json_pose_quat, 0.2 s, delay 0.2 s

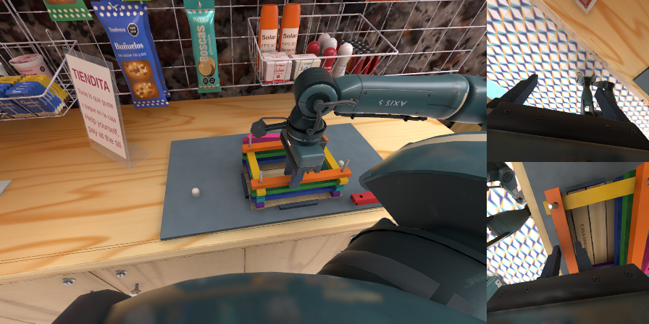R 295 -311 105, 1 0 -100, 91 -41 1, 28. L 420 419 337, 0 0 -100, 0 -100 0, 110. Base. Head -34 46. Camera 96 -45 474, 58 -39 -71, -56 -83 0
{"right": {"position": [0.295, -0.311, 0.105], "rotation": [0.002, 0.840, 0.542, 0.005], "gripper": 0.028}, "left": {"position": [0.420, 0.419, 0.337], "rotation": [0.000, 1.000, 0.000, 0.000], "gripper": 0.110}, "base": [0.000, 0.000, 0.000], "head": [-0.589, 0.796]}

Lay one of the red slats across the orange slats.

{"right": {"position": [0.293, -0.314, 0.125], "gripper": 0.032}}
